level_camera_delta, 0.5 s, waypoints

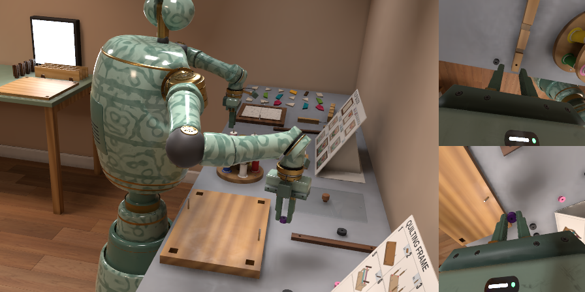R 212 635 1082, 0 100 -1, 92 0 -38, 19. L 94 655 1862, -1 100 0, -21 0 -98, 33. Base. Camera 778, 2 38 93, 100 -6 0

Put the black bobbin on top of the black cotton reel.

R506486624501500500495 L477540553500498501500 B500500500
